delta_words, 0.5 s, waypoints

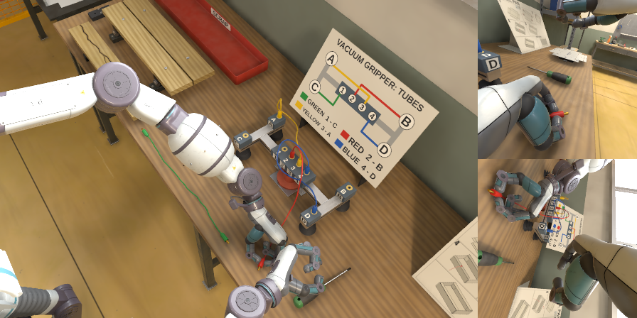R 207 1034 372, 91 40 3, 0 -9 100, 9, tips 24 37 133, 26 80 136, 9 54 92. L 69 1230 462, -23 75 -62, -94 -2 33, 0, tips 26 -42 133, 27 -71 134, 9 -54 85. Camera 1229, 0 83 56, 100 0 0

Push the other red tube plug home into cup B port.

R right 1 down 1 close 1t500500500i499501500m500500500 L right 1 up 23 away 2 tipaway 3 cw 1 tipright 2 open 1t500486494i502512494m500499495
